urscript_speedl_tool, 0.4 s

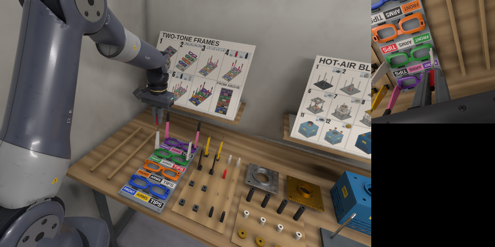R -77 407 627, 0 100 0, -92 0 40, 9. Camera 568, 4 55 83, 100 -8 0

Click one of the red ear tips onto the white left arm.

speedl(in_tool([-0.001, 0.002, 0.013, 0.00, 0.00, 0.00]), a=5)
rq_move(255)
